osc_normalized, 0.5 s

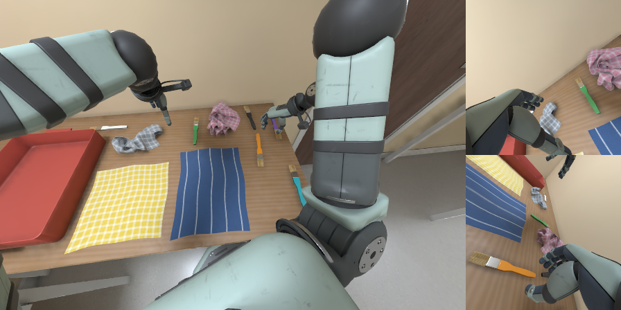R 423 -368 115, 0 1 -100, 84 55 0, 43, tips 13 13 104, 18 69 106, 3 70 105, -10 69 102. L 562 -29 226, 0 0 -100, -100 0 0, 81, tips 13 10 103, 18 -89 104, 3 -89 105, -11 -90 102. Base. Head -28 55. Camera 118 -36 552, 50 -27 -82, -47 -88 0

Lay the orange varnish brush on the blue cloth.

[0.135, 0.123, -0.193, -0.014, -0.011, 0.541, 0.00, 0.000, 0.024, -0.004, 0.000, -0.027, -0.002, 0.000, -0.018, 0.000, 0.000, -0.017, 0.000, 0.000, 0.000, 0.000, 0.000, 0.000, 0.000, -1.00, 0.000, 0.000, 0.000, 0.000, 0.000, 0.000, 0.000, 0.000, 0.000, 0.000, 0.000, 0.000, 0.000, 0.000, 0.000, 0.000, 0.000]
